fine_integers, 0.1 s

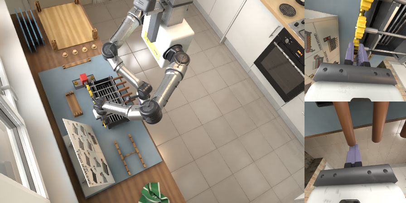R 248 240 971, 0 0 -100, 0 -100 0, 0. L 534 240 989, -1 0 -100, -100 0 0, 12. Base. Camera 757 857 2454, -34 -35 -87, -87 46 16
24788,23976,97141,-31394,32,-24,0,53398,24029,98861,22137,-22211,-21,1150,0,0,0

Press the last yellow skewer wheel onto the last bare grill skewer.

23564,23056,98141,-31391,41,-27,9,53679,24045,98762,22140,-22217,-16,0,0,-11,3
